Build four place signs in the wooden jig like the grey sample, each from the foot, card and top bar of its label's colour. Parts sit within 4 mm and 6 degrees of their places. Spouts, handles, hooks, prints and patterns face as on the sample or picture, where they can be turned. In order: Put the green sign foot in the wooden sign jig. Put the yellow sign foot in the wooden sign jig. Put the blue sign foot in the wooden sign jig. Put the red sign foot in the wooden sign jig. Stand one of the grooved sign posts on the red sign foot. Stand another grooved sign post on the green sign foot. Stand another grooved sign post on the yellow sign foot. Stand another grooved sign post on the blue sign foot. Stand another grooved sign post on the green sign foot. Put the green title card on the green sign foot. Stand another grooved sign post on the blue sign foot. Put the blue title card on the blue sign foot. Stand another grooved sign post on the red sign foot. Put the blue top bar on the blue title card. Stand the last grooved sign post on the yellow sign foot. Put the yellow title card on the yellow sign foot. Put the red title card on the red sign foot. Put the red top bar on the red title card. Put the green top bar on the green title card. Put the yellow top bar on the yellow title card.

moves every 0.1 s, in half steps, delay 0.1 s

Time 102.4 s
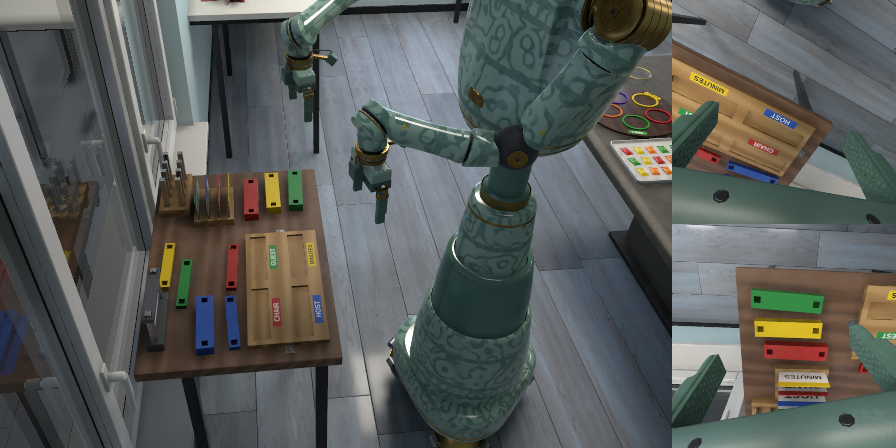C542 R482743635501600500537500407110e533663680 L523741535500600499538499407110e595694526

hold
L509500493
L521500482500498500500
R503498499 L538500465500494500500
L557498448500492500500
L572500437500490500500
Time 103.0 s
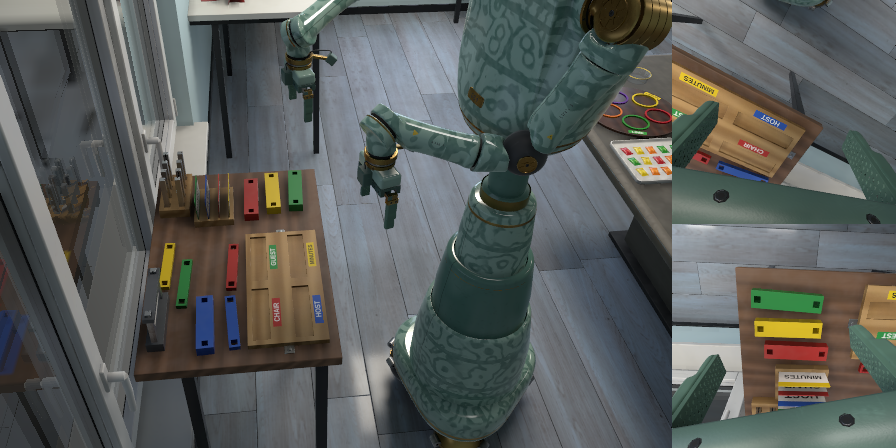C542 R482743635501600500537500407110e533663680 L531741527500600499541499409110e603698524

L577500432500490500500
L579500428501490498500e571518474
L577500428499490497500
L576500432498490499500
L572502437500492500500
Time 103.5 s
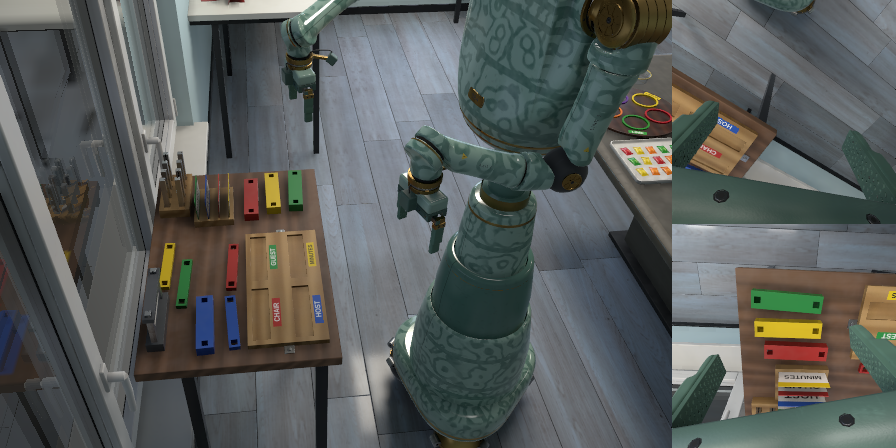C542 R482743635501600500537500407110e533663680 L552741508500600499550500413110e623703518

L560502445501492498500
L541500462
L525500479
L509500493498498499500
hold
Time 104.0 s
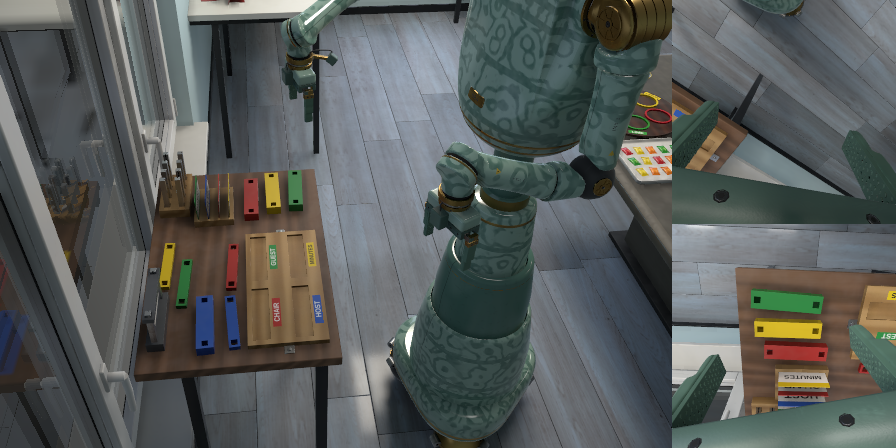C542 R482743635501600500537500407110e533663680 L562741499500600499553499415110e631703515

hold
R500500500 L500500500
R500508500e500512500 L500510500e499508496
R500524500e502528501 L500524500e499524496
R502538501e503542499 L500536500e501538498
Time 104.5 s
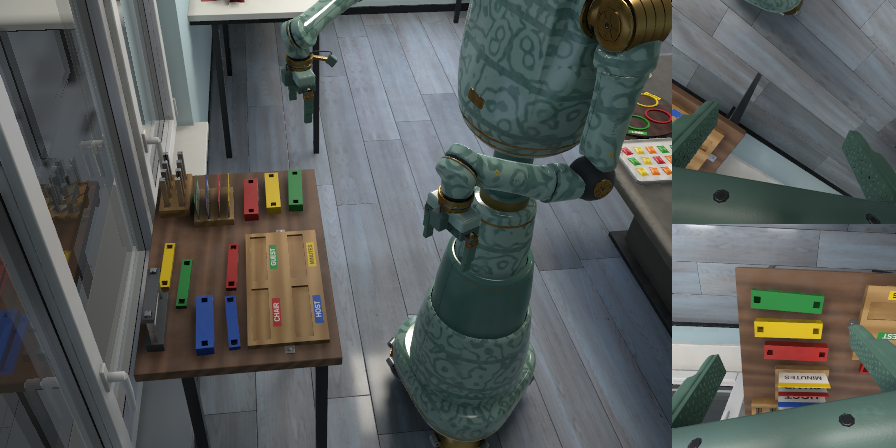C542 R482746635501600500537500407110e533666680 L562744499500600499553499415110e631705514

R500548500e501548496 L500548500e501540496
R500550500e501548496 L502552501e503540497
R500542500e500542500 L502542501e500540500
R500540500e500542500 L500540500e500542500
R500540500e500542500 L500540500e498542499
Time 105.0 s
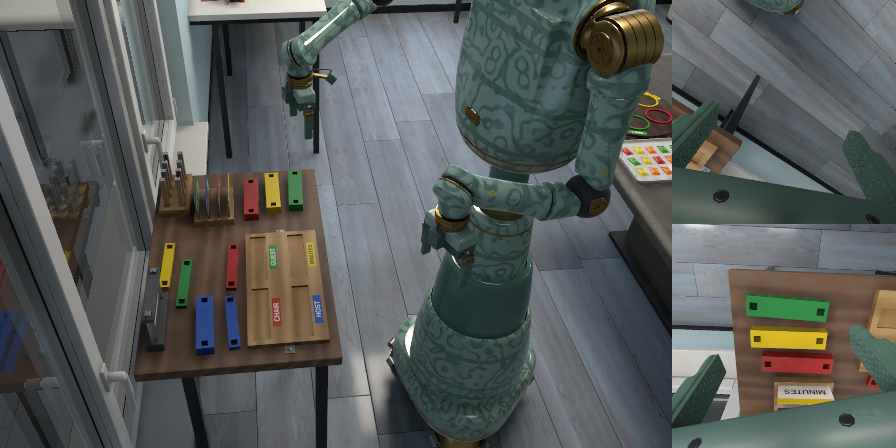C542 R482759635501600500537500407110e533678680 L562757499500600499553499415110e632716514

R502542501e502544501 L500542500e500542500
R500536500e501540503 L500536500e499540502
R500534500e499540502 L502534501e497540501
R500524500e500534506 L502526501e496540505
Re501520504 Le496524505
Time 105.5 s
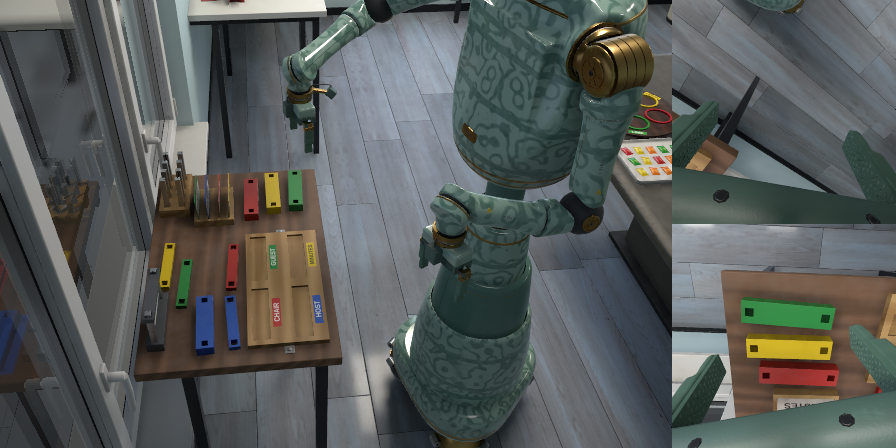C542 R482769635501600500537500407110e533690680 L562767499500600499553499415110e632728514

hold
R500500500
L501502498
hold
hold
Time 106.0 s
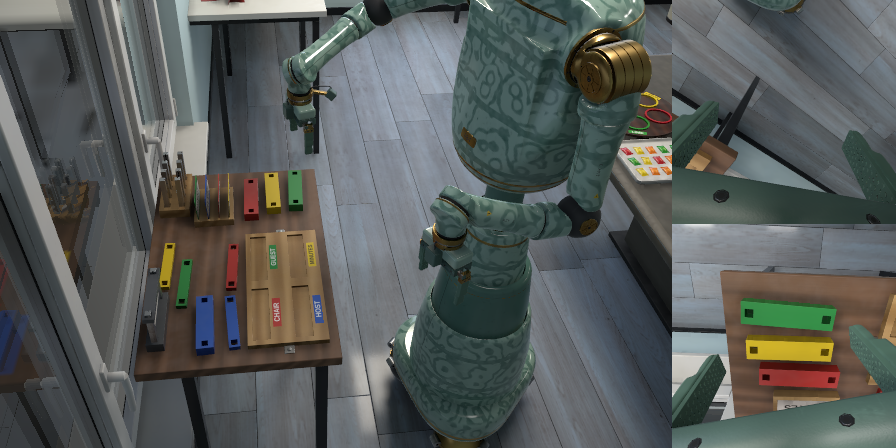C542 R482769635501600500537500407110e533690681 L562767499500600499553499415110e631729514

hold
R502498501 L502504501
Re499502504 L502508501e499508502
Re498506506 L500510500e497514503
Re498508506 L500512500e497518501
Re498508506 L500516500e498518499
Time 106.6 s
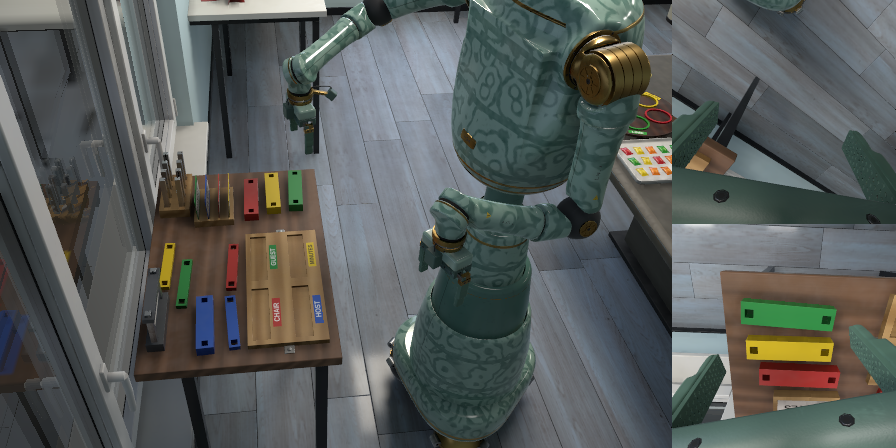C542 R482769635501600500537500407110e533691682 L562769499500600499553499415110e631731515

Re497510508 L500520500e500520500
Re497512508 L500522500e500522500
R500498500e497514508 L500524500e500524500
R500498500e497514509 L502526501e500528500
Re497516509 L502530501e500532500
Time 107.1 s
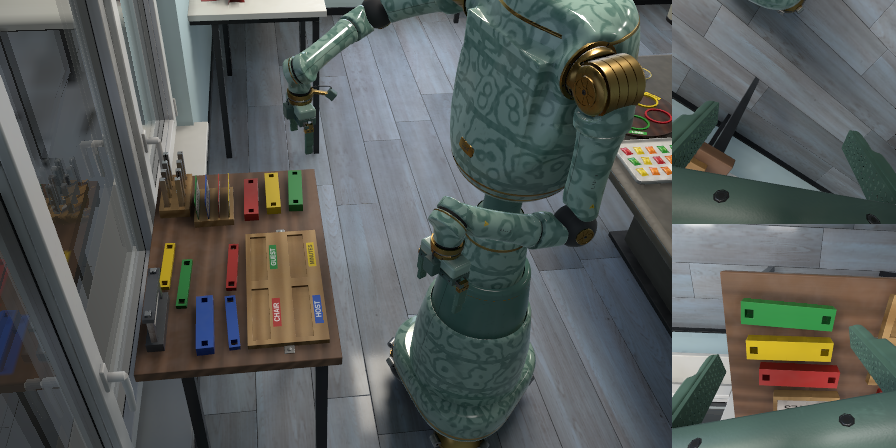C542 R482769635500600500537500407110e532695684 L562775499500600499553499415110e631738514

Re497518509 L500532500e498534499
Re497518509 L500534500e498534499
Re497518509 L500534500e498536499
Re494520511 L503538499e500540500
Re494520511 L501540498e499542502
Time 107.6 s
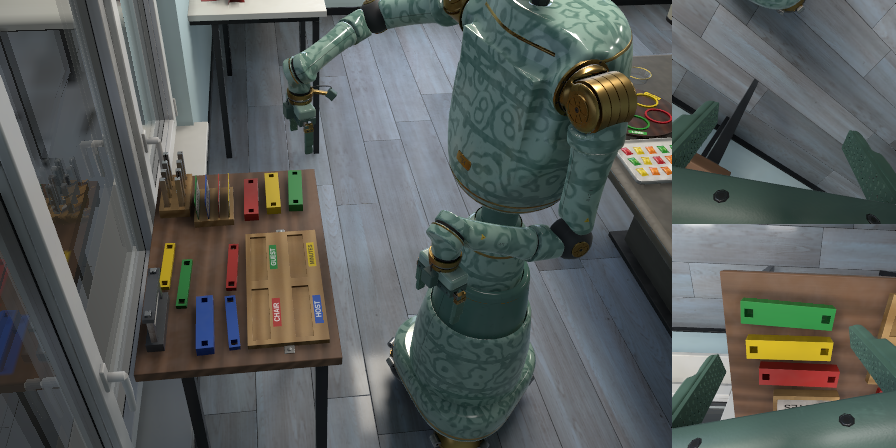C542 R482769635501600500537500407110e531700687 L562785499500600499553499415110e631748514

Re495522509 L500542500e497542501
Re495522509 L500540500e498540499
R503498499e495522509 L502542501e501540498
Re495522509 L502544501e501540496
Re495522507 L500546500e499540496
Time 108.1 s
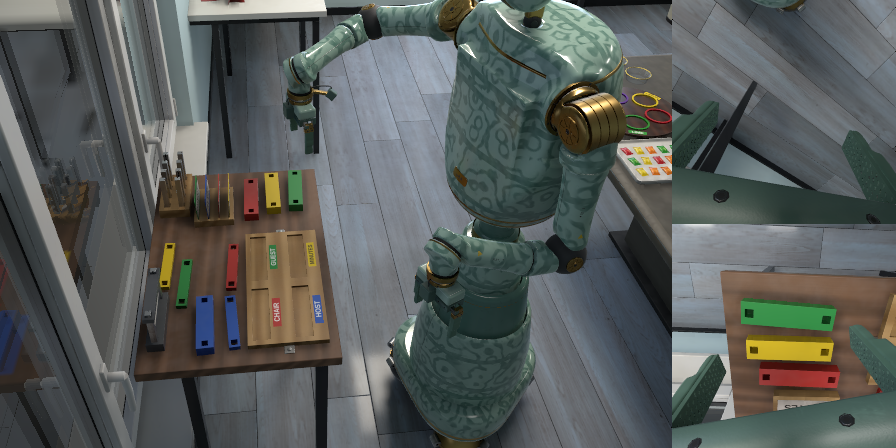C542 R482769635500600500537500407110e530706689 L562797499500600499553499415110e632759514

Re494522506 L500544500e499540497
Re494524506 L500544500e499542497
Re494524506 L500544500e499542497
Re494522506 L500542500e499540497
Re494522504 L502540501e500540500
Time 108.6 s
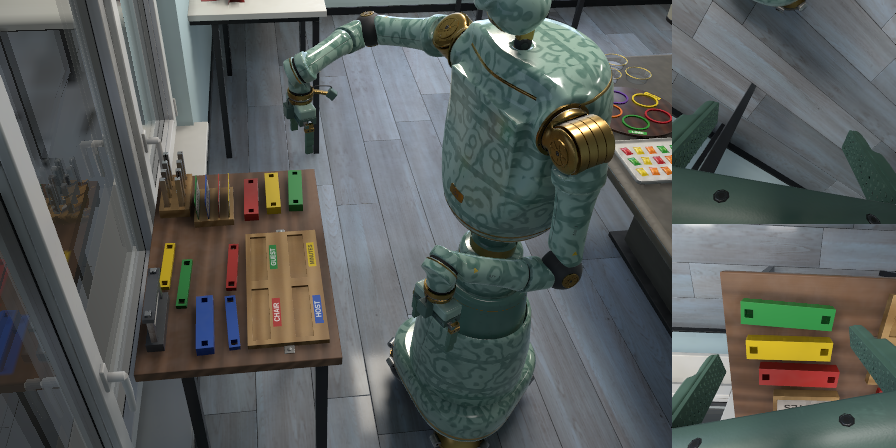C542 R482768635501600500537500407110e528712691 L562810499500600499553499415110e632771513

Re494524504 L502542501e500540500
R500500500500500500500e494524504 L500540500e498540499
R500500500e494522504 L500538500e498540499
Re492524504 L502540501e498542499
Re492526504 L502538501501500498500e498542499
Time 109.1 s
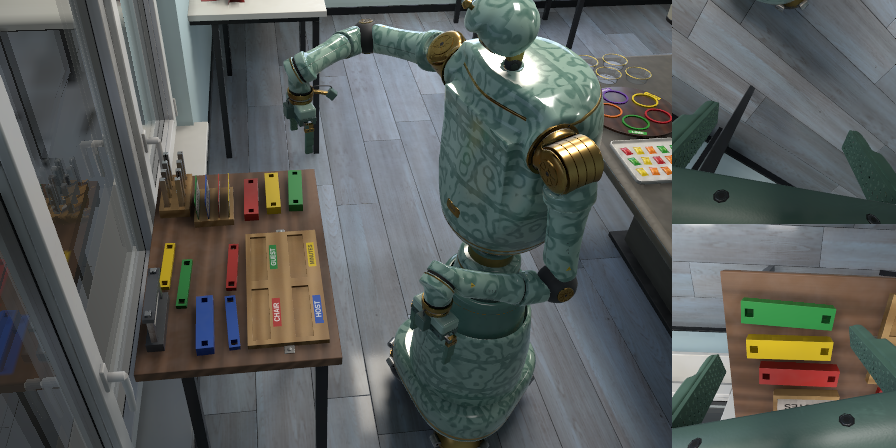C542 R482769635500600500537500407110e526719692 L562821499500600499553499415110e632782513

R502500501e493526502 L500536500e497540501
Re493524502 L500534500e497538501
Re491524501 L500532500e499538502
Re491524501 L501530498e499538502
R500502500e492522499 L500528500e499534502
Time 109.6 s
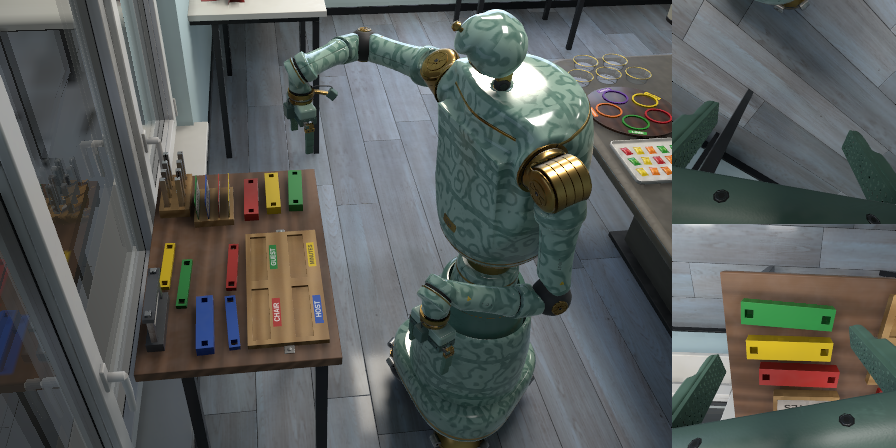C542 R482769635500600500537500407110e524726693 L562831499501600499553499415110e631793514

Re494518500 L500526500e502526501
Re494516500 L502524501e503522499
Re494514500 L502520501e503520499
Re496512501 L500516500e503518499
L500514500e501514498
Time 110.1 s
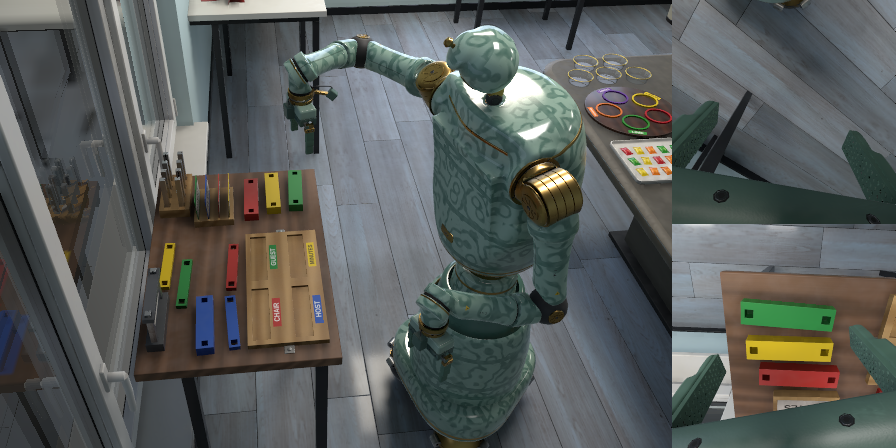C542 R482769635500600500537500407110e523730693 L562837499501600499553499415110e631799514

R501502498 L500512500e503510499
L500508500e502508501
L500504500e502504501
L500502500499500502500e502502501
R502500501 Le503500499
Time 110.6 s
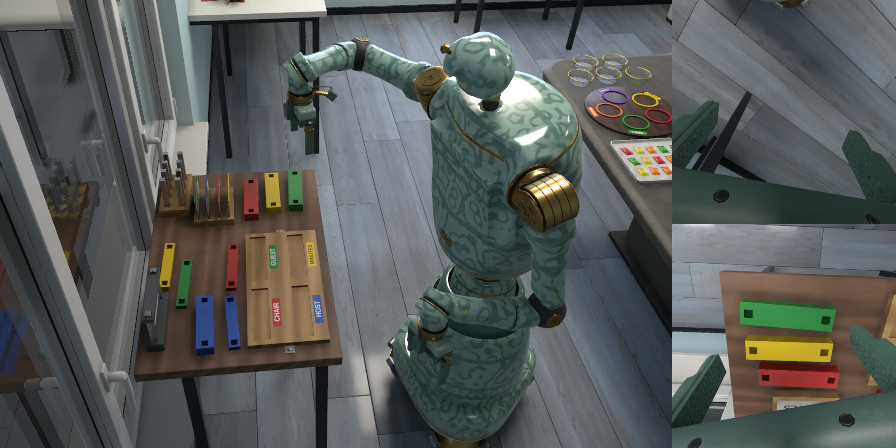C542 R482769635501600500537500407110e522731693 L562840499501600499553499415110e631801514

L502500501
hold
hold
R495496502500492500460
R488496504500484500460
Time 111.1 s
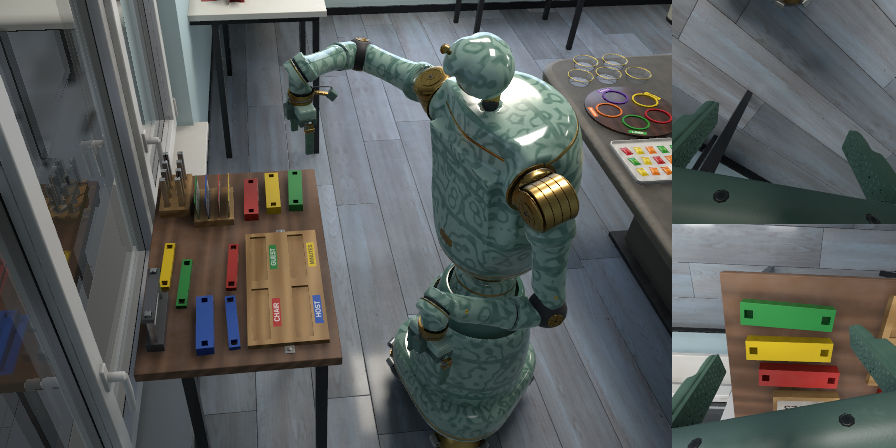C542 R482769635501600500539500408095e522731693 L562840499500600499553499415110e632801513

R483506505500476500460
R483518505500470500500
R486526503500468500500
R490528503500466500500
R495530502502464501500
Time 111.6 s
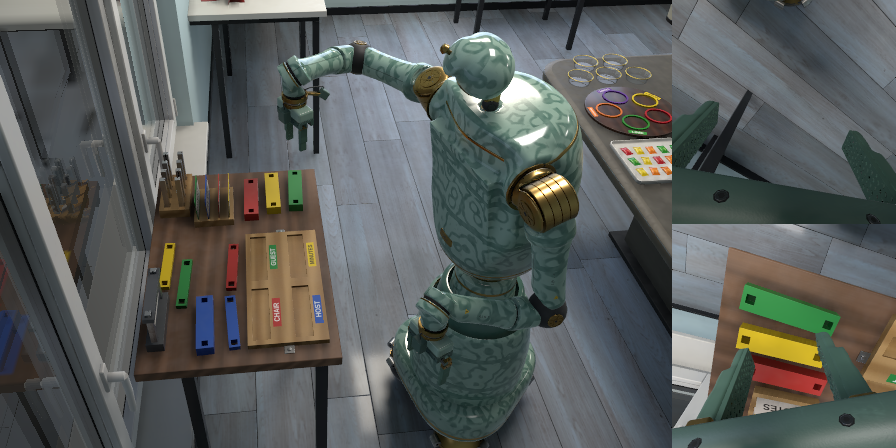C542 R478774636501600500563499423055e522734692 L562840499500600499553499415110e632801513

R497530501499466502500
R500530500499466502500
R499528502500466500500
R498530499500466500500
R498530499500466500500
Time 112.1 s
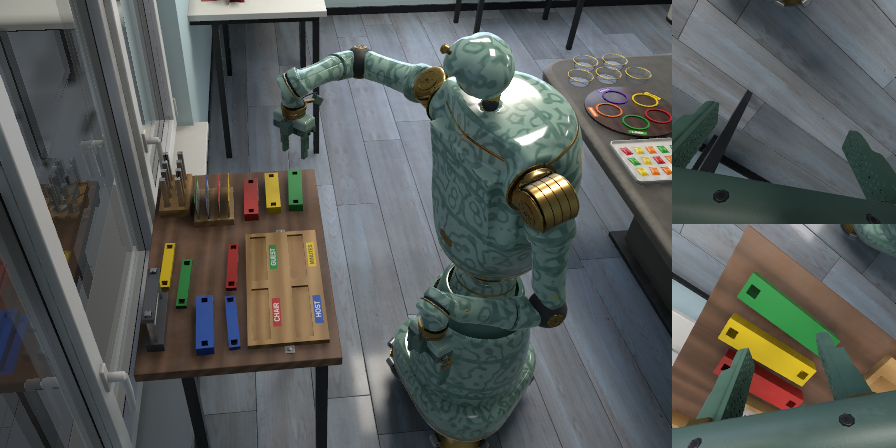C542 R477782636501600500585499448055e523738692 L562840499500600499553499415110e632801513

R500530500500466500500
R502530501500466500500
R502530501501466503500
R500530500499466502500
R500530500500466500500
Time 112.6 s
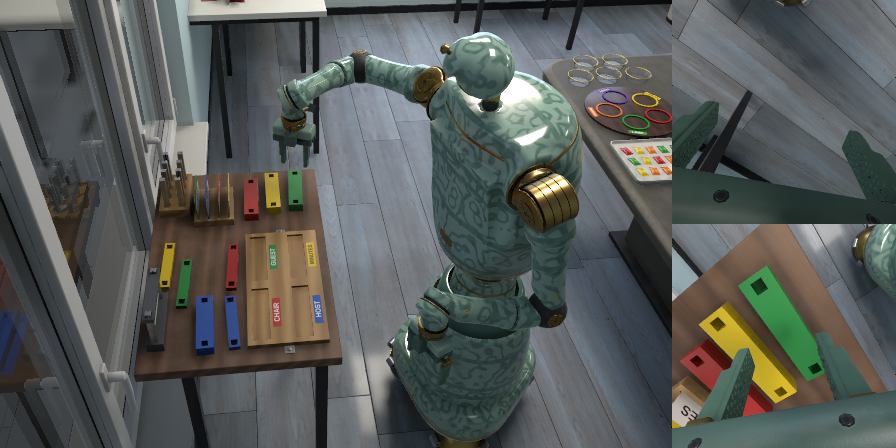C542 R477791636500600500598500478055e524741692 L562840499500600499553499415110e632801513

R500530500500466500500
R500530500500468500500
R502530501500470500500
R502530501500482500500
R500528500e504522495
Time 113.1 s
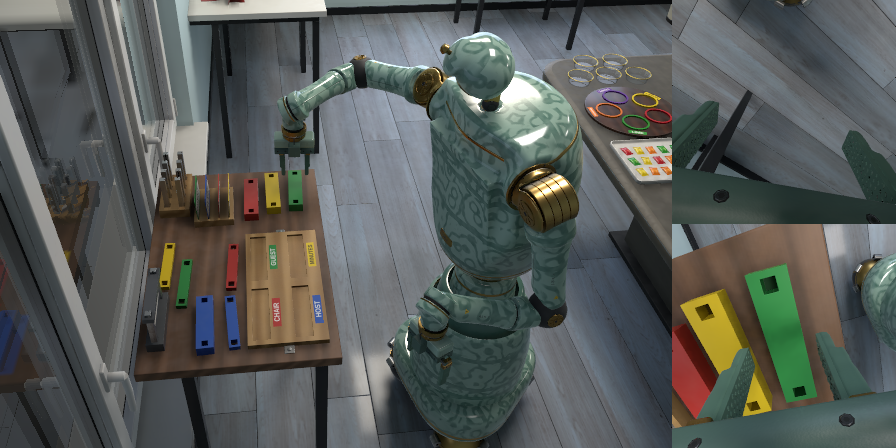C542 R477800636501600499600499506055e525745691 L562840499500600499553499415110e632801513

R500518500e503516497
hold
hold
hold
R500510500
R500524500
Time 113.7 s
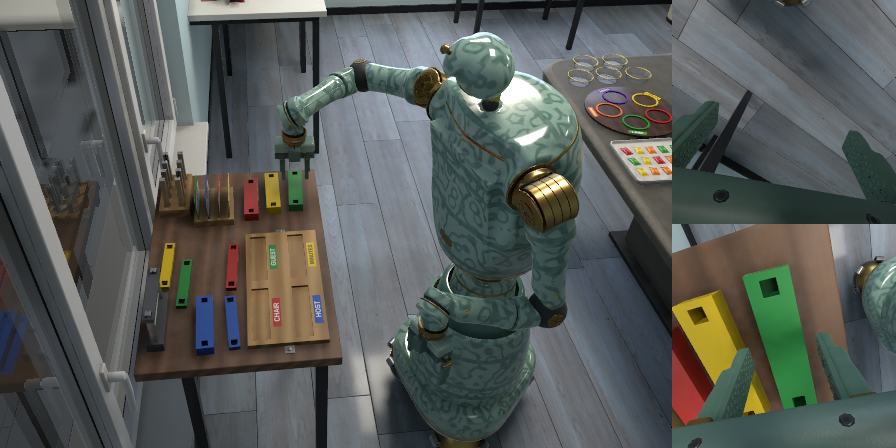C542 R477802636501600500600499505055e525747691 L562840499500600499553499415110e632801513

R500532500500498500500
R500534500
R500530500
R502522501
R502512501
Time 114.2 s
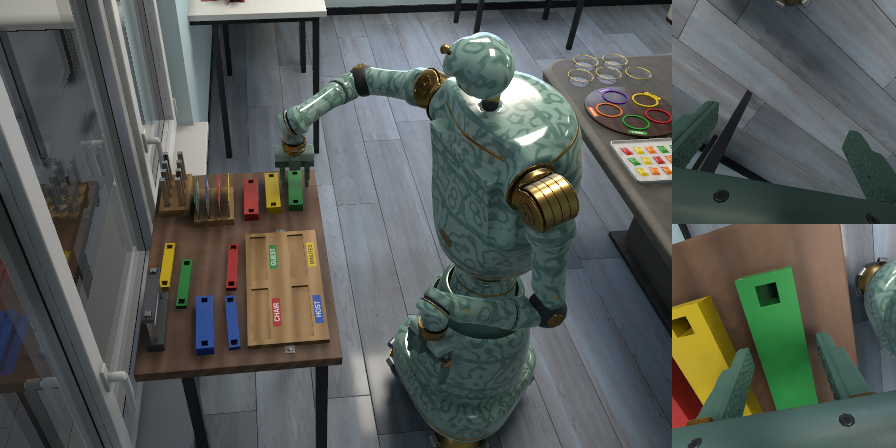C542 R477811636501600500600499506055e526751690 L562840499500600499553499415110e632801513

hold
hold
R501498498500500500460
R500498500500500500460
R500498500500500500460
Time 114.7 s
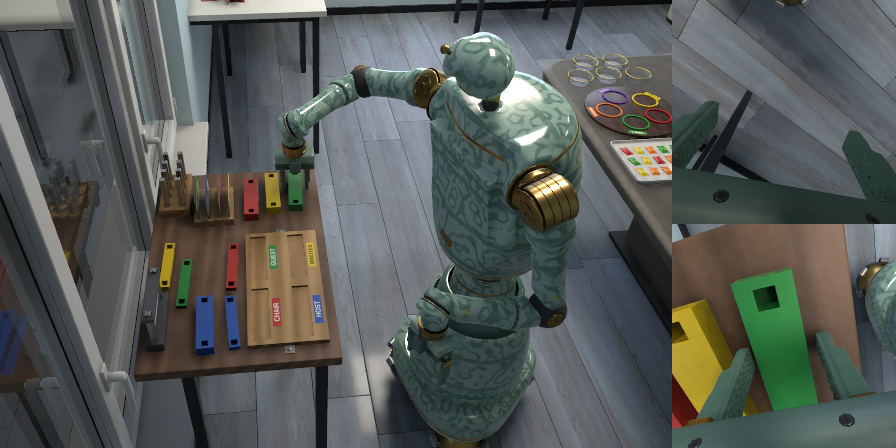C542 R477812636501600500600499506040e526751690 L562840499500600499553499415110e632801513

R500498500500500500490
R500498500499500502490
R502498501499500502490
hold
hold
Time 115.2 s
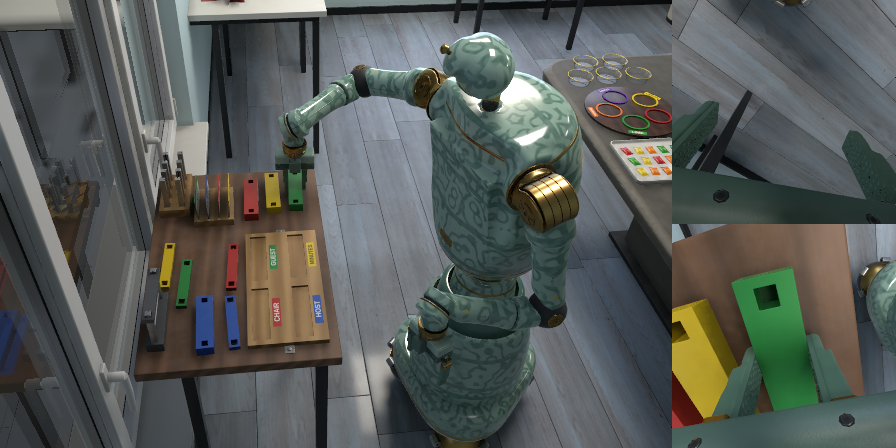C542 R477812637500600499600500506039e526751690 L562840499500600499553499415110e632801513

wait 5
R501498498
hold
hold
hold
R500482500
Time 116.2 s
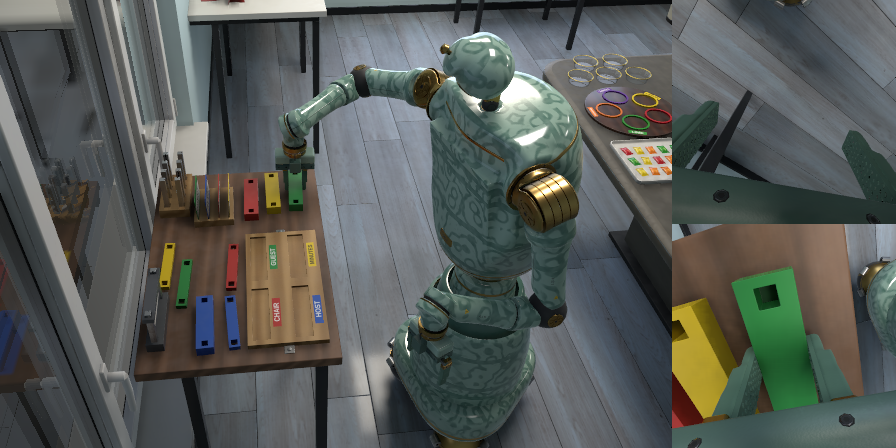C542 R477812636500600499600500506039e526751690 L562840499500600499553499415110e632801513

R499464496
R494450476
R487442453
R479456429
R474474412500498500500
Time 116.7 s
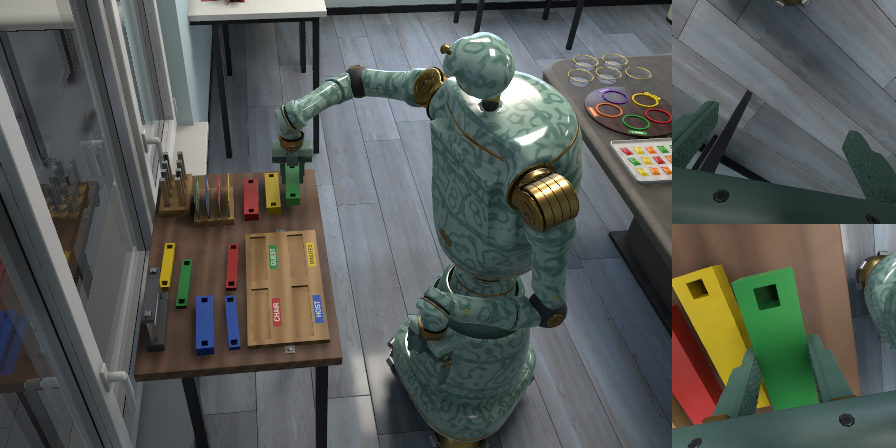C542 R474800626500600500600500506039e519751683 L562840499500600499553499415110e632801513

R472488405
R471496403500498500500
R471502403
R471502403
R473502403497498501500e470516406
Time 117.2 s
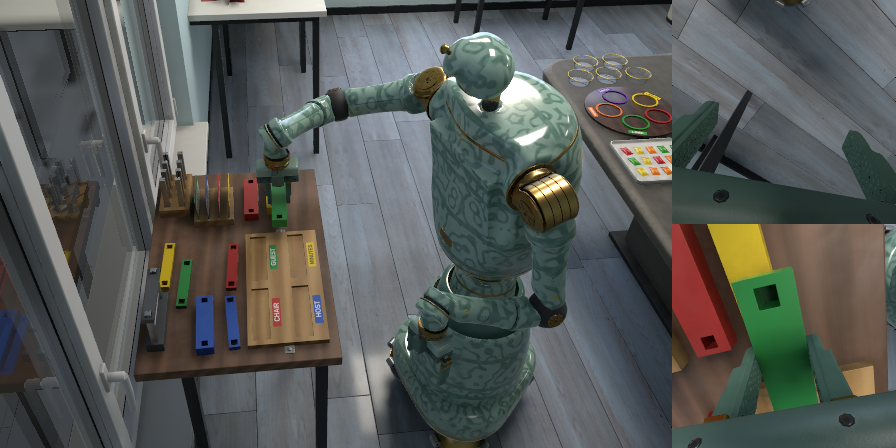C542 R466799600501600501600499508039e505756659 L562840499500600499553499415110e632801513

R473502403e476514402
R471504403499498502500
R472506405499498502500
R474508408497498501500
R478512420
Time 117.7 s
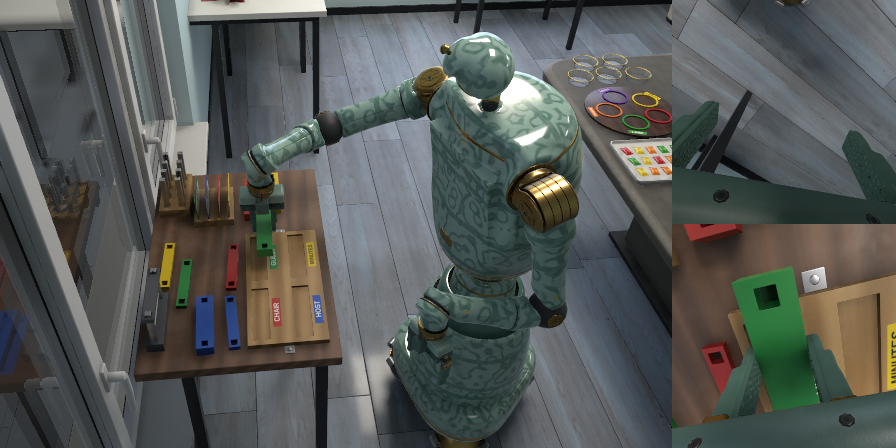C542 R458800573501600500599499510039e500757631 L562840499500600499553499415110e632801513

R485520446
R494526476
R498518495
hold
R500500500500500500500
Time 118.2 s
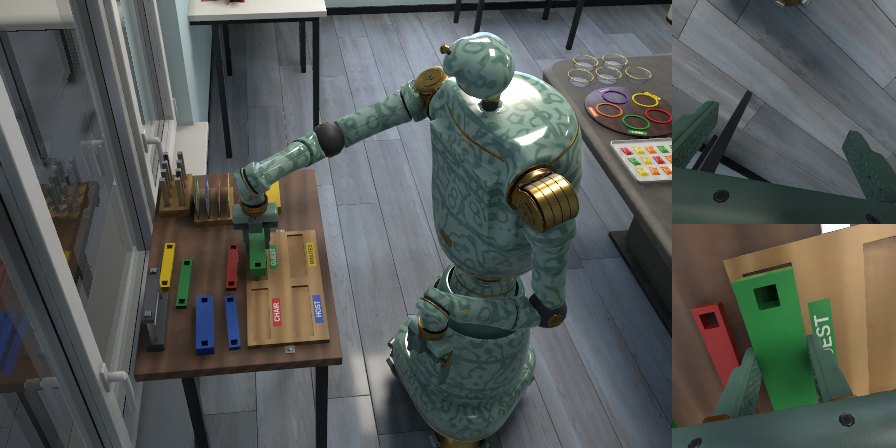C542 R456804565500600500599500511039e500757622 L562840499500600499553499415110e632801513

hold
hold
R501498503
hold
R502504501
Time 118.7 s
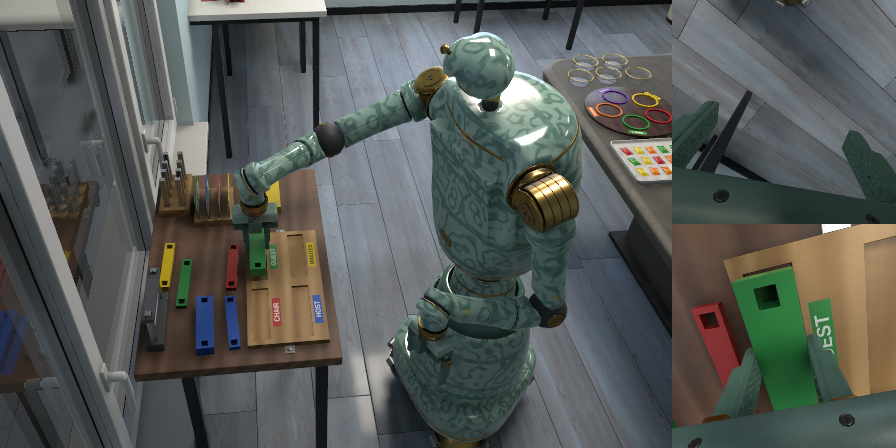C542 R456804565500600500599500511039e500757622 L562840499500600499553499415110e632801513

R502514501
R502522501500498500500
R501522503
R500514500
R500506500
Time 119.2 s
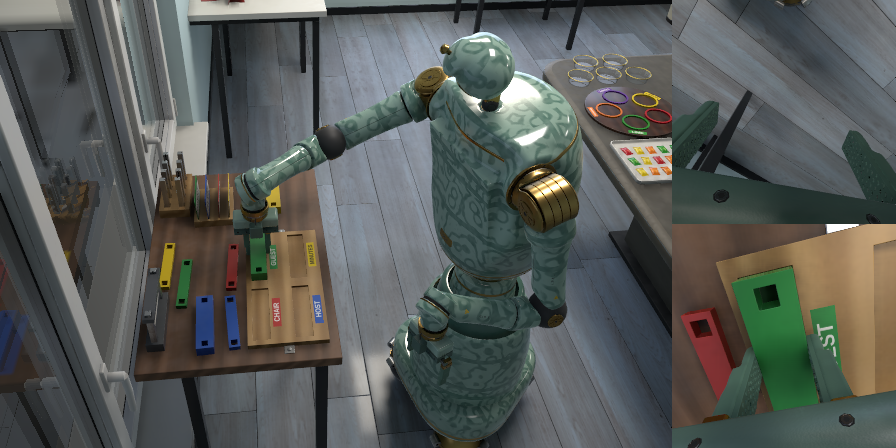C542 R456809565500600500599500512039e501759622 L562840499500600499553499415110e632801513

hold
hold
hold
R502500501500500500513
hold
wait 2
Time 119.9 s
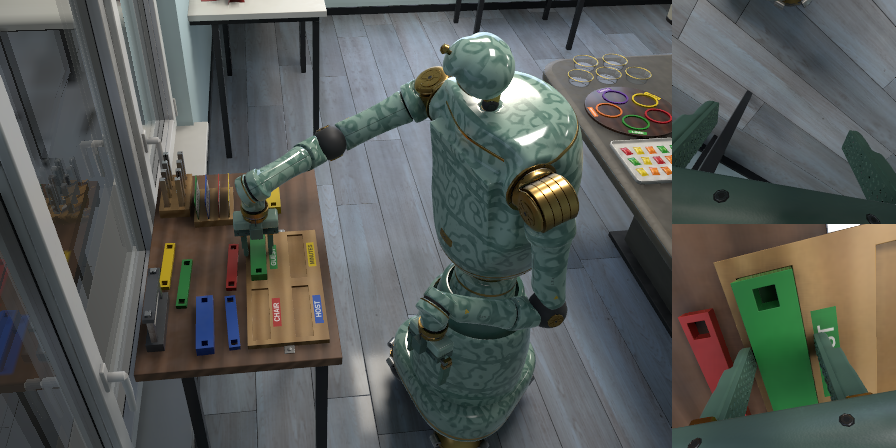C542 R456810565500600500599500512052e501760622 L562840499500600499553499415110e632801513

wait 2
R500484500
R500468500
R500462500
R500466500
R502480501
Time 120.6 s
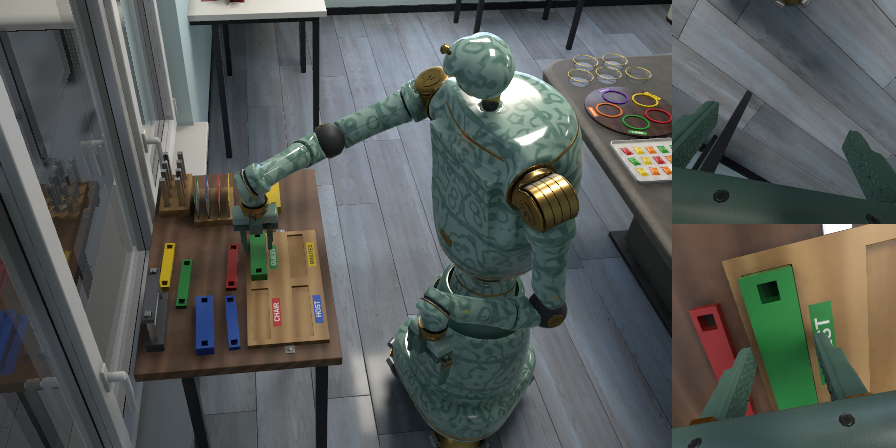C542 R456803565500600500599500512052e500757622 L562840499500600499553499415110e632801513

hold
R500498500
hold
hold
Re494486506
Re485468514
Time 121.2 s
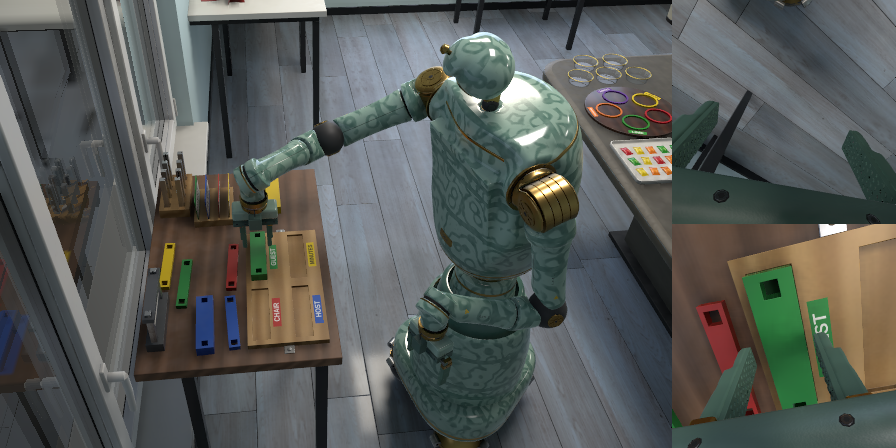C542 R456802565500600500599500512052e499755623 L562840499500600499553499415110e632801513

R502498501e483460517
Re484460515
R503498499e485456512
Re487456506
Re488456504
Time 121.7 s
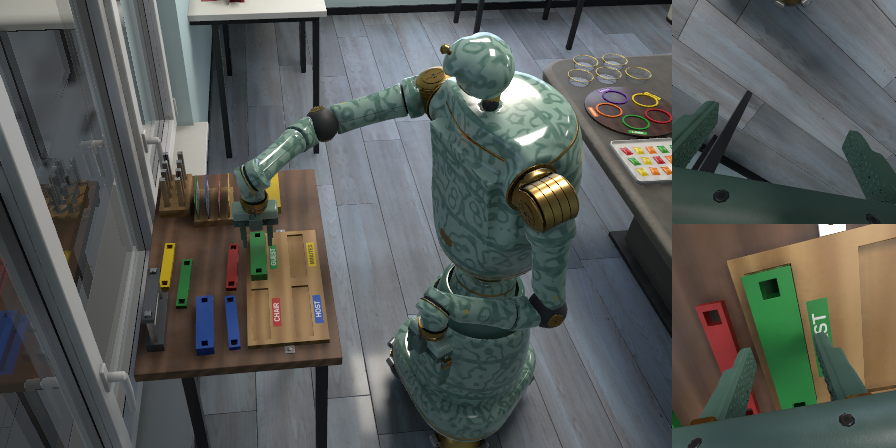C542 R456802565500600500599500512052e495743626 L562840499500600499553499415110e632801513

Re490456503
Re492462499
hold
hold
hold
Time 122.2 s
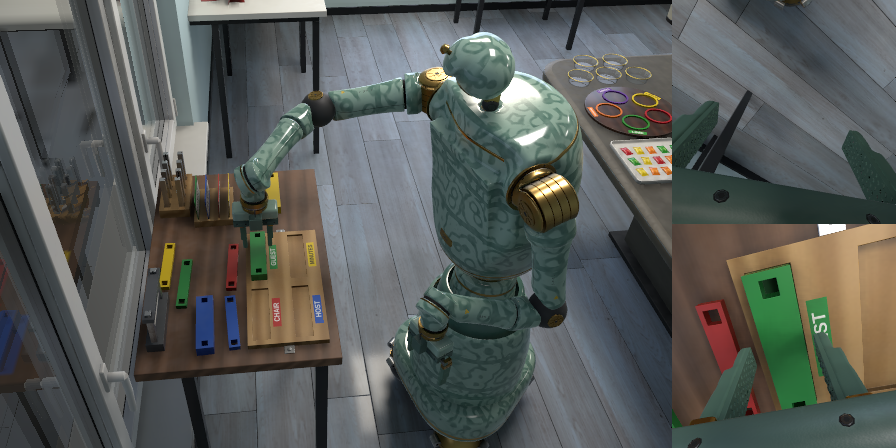C542 R456802566500600500599500511052e494736627 L562840499500600499553499415110e632801513

R502494513
R502486529
R504484554
R506488579
R507490594
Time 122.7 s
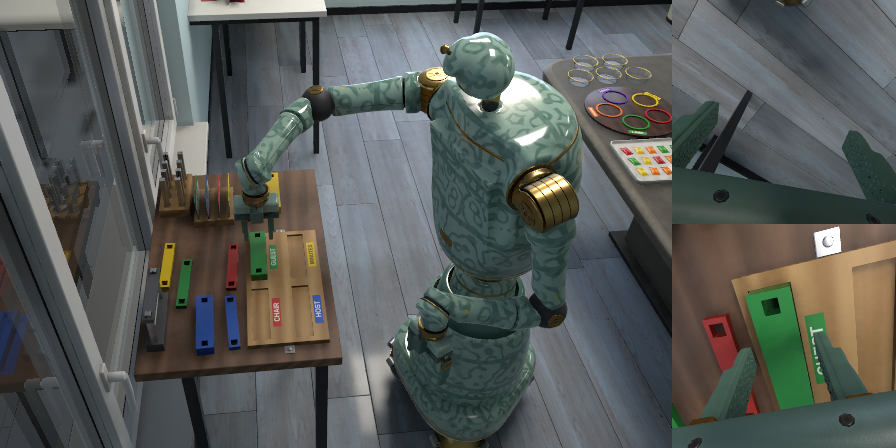C542 R456800575500600500599500511052e494735639 L562840499500600499553499415110e632801513

R507492598e514488590
R508496601e519488588
R507496600
R507496600
R507494600
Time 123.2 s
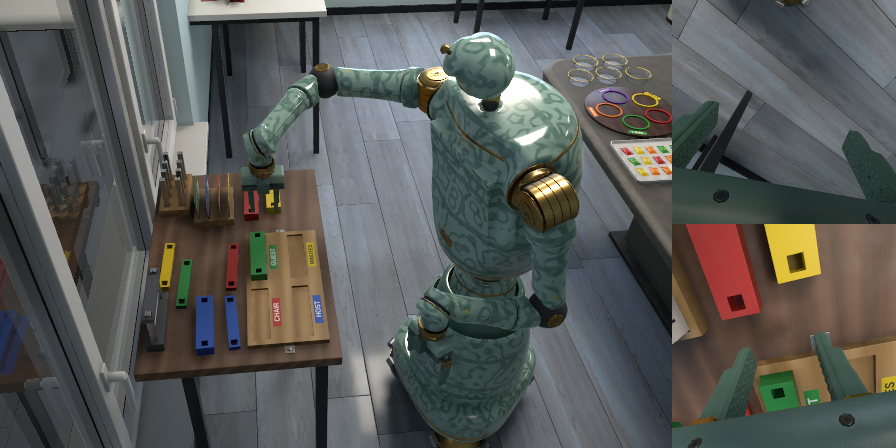C542 R458798602500600500599500511052e500732664 L562840499500600499553499415110e632801513

R509496599
R509498599501500498500
R507502592
R506508579
R503518550
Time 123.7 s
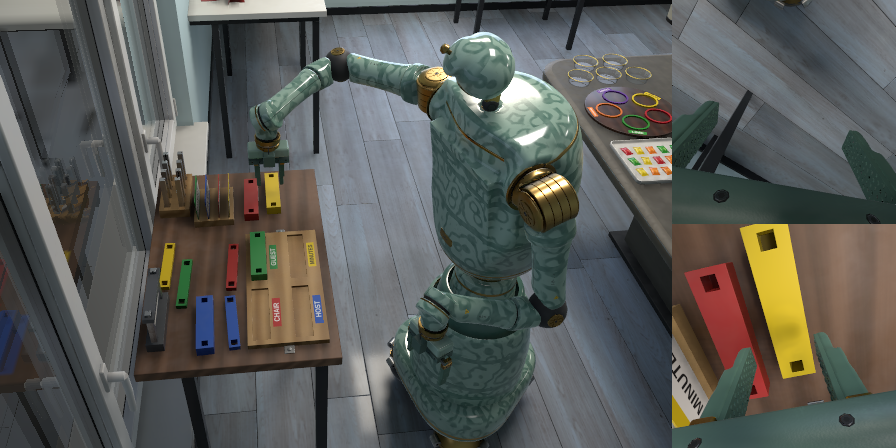C542 R460798629501600500599499511052e511732681 L562840499500600499553499415110e632801513

R501524522
R500516506
hold
hold
hold
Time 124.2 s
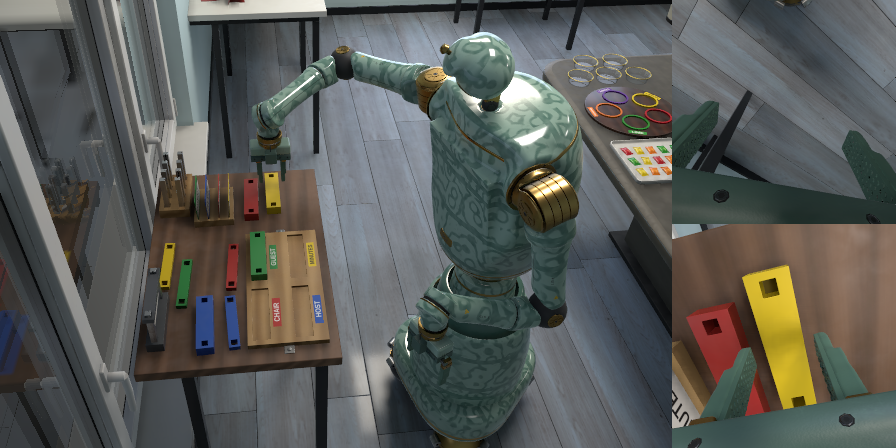C542 R460802633501600500599499511052e512733682 L562840499500600499553499415110e632801513

R501510498
R501524498
R500532500
R500534500
R500530500
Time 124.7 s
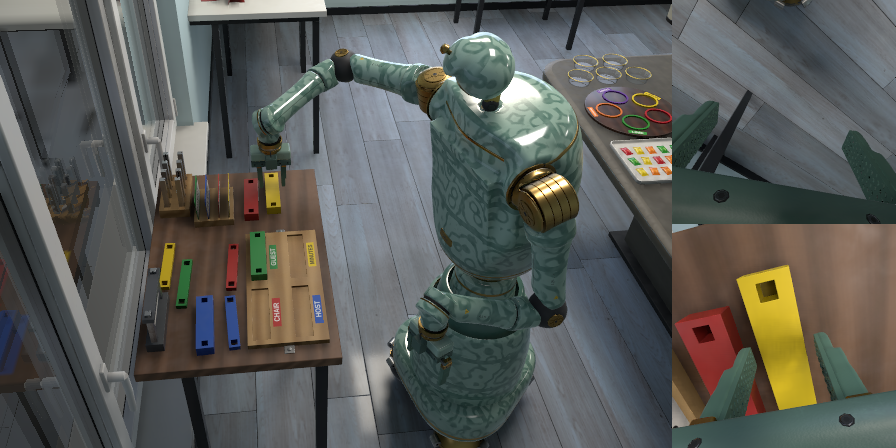C542 R460809633501600500599499511052e511735681 L562840499500600499553499415110e632801513

R500522500
R500512500
hold
hold
R502498501500500500460
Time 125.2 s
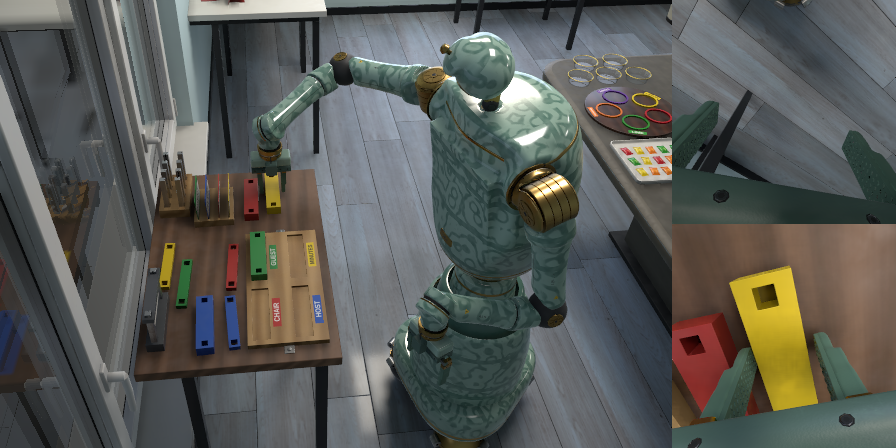C542 R460812633501600500599499511052e511736681 L562840499500600499553499415110e632801513

R502498501500500500460
R500498500500500500460
R500498500500500500490
R500498500500500500490
R502498501499500502490
hold
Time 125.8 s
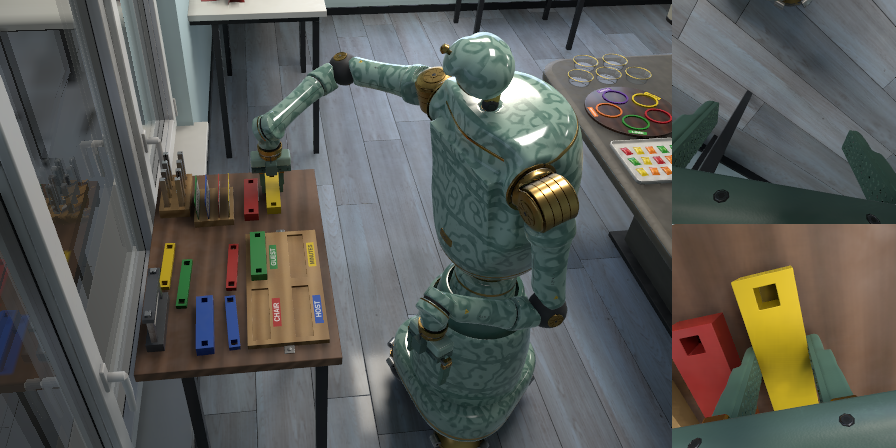C542 R460812633501600500599499512039e511736681 L562840499500600499553499415110e632801513

R500498500500500500500
hold
hold
hold
R503484499
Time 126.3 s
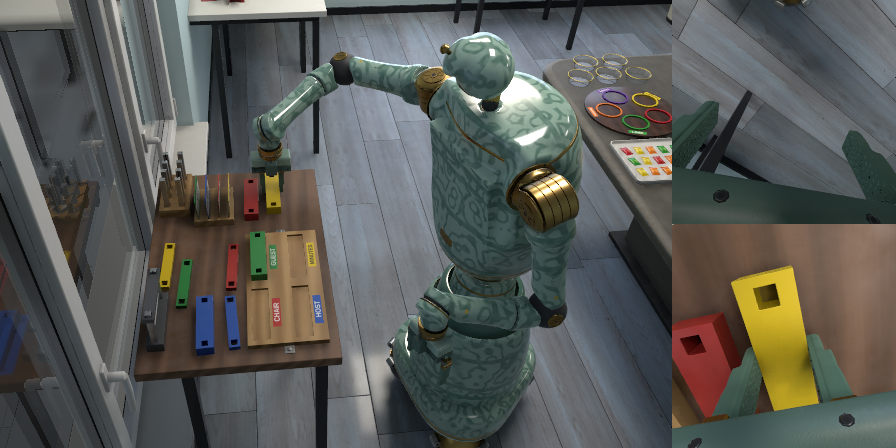C542 R460812633501600500599499512039e511736681 L562840499500600499553499415110e632801513

R506468489
R514460462
R522460433e477484475
R527470414
R529480402
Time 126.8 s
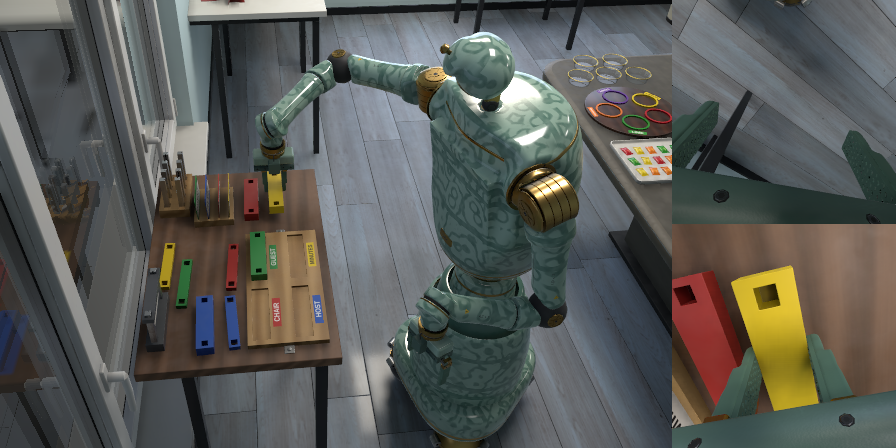C542 R464803620500600500599500511039e507733677 L562840499500600499553499415110e632801513

R531490401
R531494401
R531494401
R531494401
R531494403
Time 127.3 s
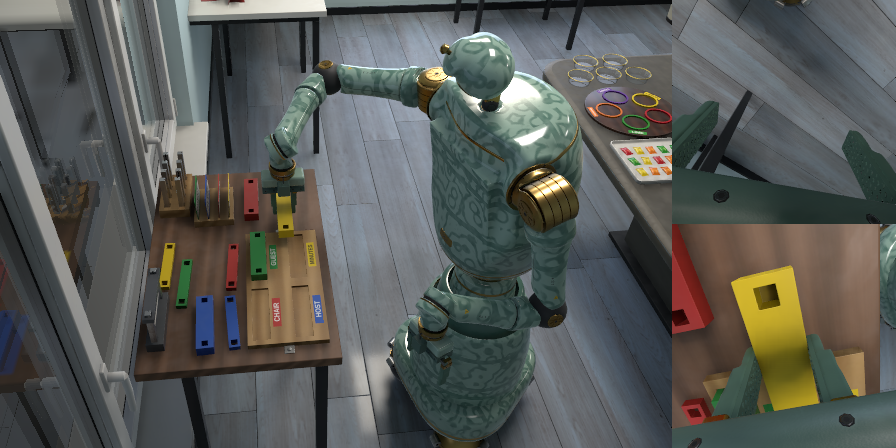C542 R473801592500600500599499511039e498734659 L562840499500600499553499415110e632801513

R531496403
R531500407
R528504417
R518514443
R510520472
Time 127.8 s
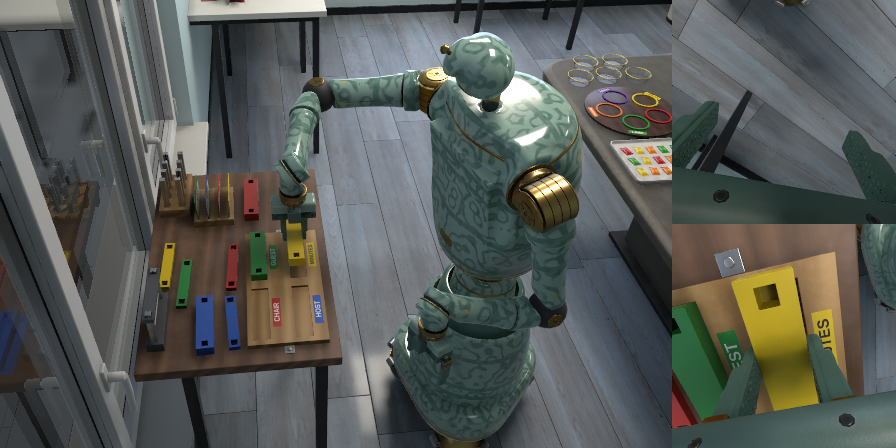C542 R480802569500600501599499512039e494736640 L562840499500600499553499415110e632801513

R503514492498502499500
hold
hold
hold
R502508501
R501520503501498503500
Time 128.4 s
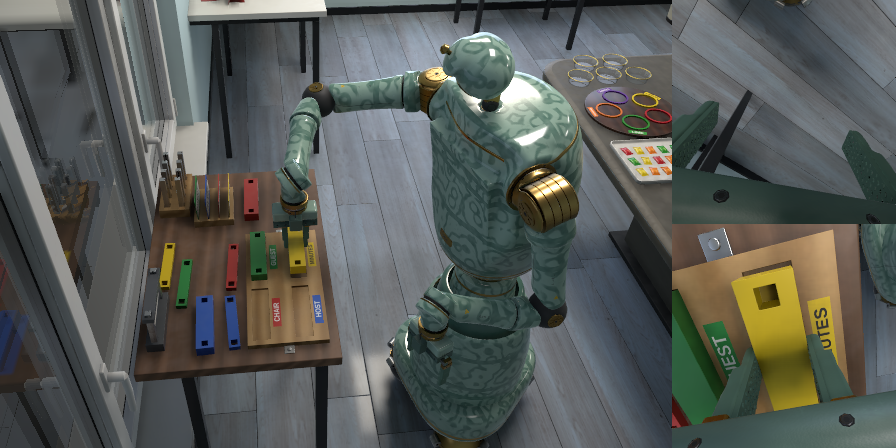C542 R480805568501600500599499511039e494737639 L562840499500600499553499415110e632801513

R501524503
R502520501500500500500
R500512500
hold
hold
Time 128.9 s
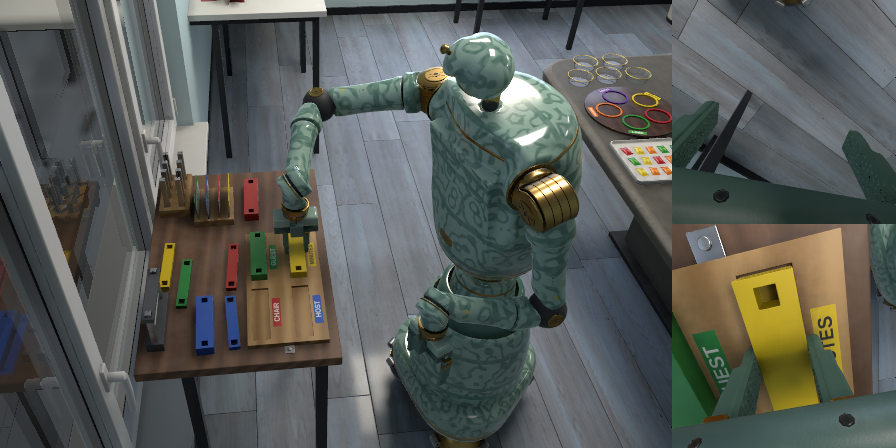C542 R481810568500600500599500511039e494740638 L562840499500600499553499415110e632801513

R500500500500500500513
hold
hold
hold
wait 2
R501484503
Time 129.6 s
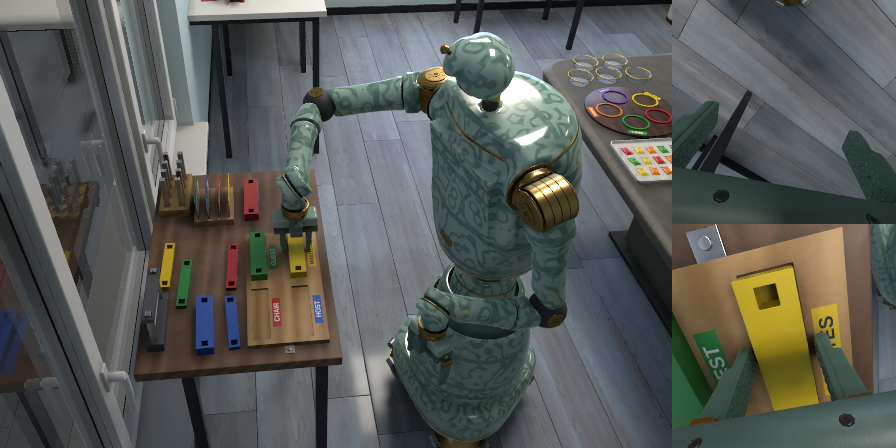C542 R480810568500600500599500511052e494740638 L562840499500600499553499415110e632801513

R501466503
R500446500
R501430498
R500416500
R500406500
